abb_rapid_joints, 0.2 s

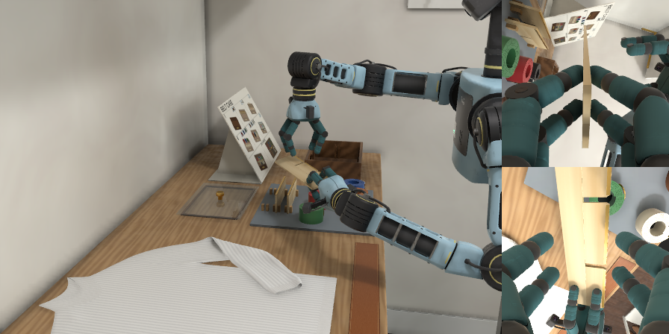R joints 92 12 -77 74 -92 104 32, 510 -19 231, 0 0 -100, -87 -49 0, 53, tips 19 -35 131, 19 34 131, -19 34 131, -19 -34 131. L joints -9 18 -5 120 -89 49 -51, 461 66 169, 50 -87 0, 22 13 97, 0, tips 19 8 130, 19 -7 131, -19 -7 131, -19 7 131. Torso joints 727. Base. Camera 349 1396 629, 20 -93 -30, -98 -21 0
T_ROB_R: MoveAbsJ [91.9,12.2,-76.6,74.2,-92.2,103.8,32.4], vmax, fine, tool0;
T_ROB_R: g_MoveTo 52.8;
T_ROB_R: Set_thumb [18.8,-35.1,130.8];
T_ROB_R: Set_index [18.6,34.0,131.0];
T_ROB_R: Set_middle [-18.6,34.2,130.9];
T_ROB_R: Set_ring [-18.6,-33.9,131.0];
T_ROB_L: MoveAbsJ [-8.9,17.7,-4.8,119.6,-88.6,49.5,-51.3], vmax, fine, tool0;
T_ROB_L: g_MoveTo 0.0;
T_ROB_L: Set_thumb [18.6,7.8,129.7];
T_ROB_L: Set_index [18.6,-6.9,130.6];
T_ROB_L: Set_middle [-18.6,-7.3,130.8];
T_ROB_L: Set_ring [-18.6,7.3,130.7];
Set_torso [727.2];
Set_base [0.0,0.0,0.0];

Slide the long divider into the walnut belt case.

T_ROB_R: g_MoveTo 43.3;
T_ROB_R: Set_thumb [18.8,-29.1,130.8];
T_ROB_R: Set_index [18.6,25.0,130.0];
T_ROB_R: Set_middle [-18.6,25.2,129.9];
T_ROB_R: Set_ring [-18.6,-24.9,130.0];
T_ROB_L: MoveAbsJ [-8.9,18.3,-5.0,119.9,-88.7,49.2,-30.9], vmax, fine, tool0;
T_ROB_L: Set_thumb [18.6,-10.1,119.9];
T_ROB_L: Set_index [18.6,22.9,110.4];
T_ROB_L: Set_middle [-18.6,23.3,109.9];
T_ROB_L: Set_ring [-18.6,-23.7,110.3];
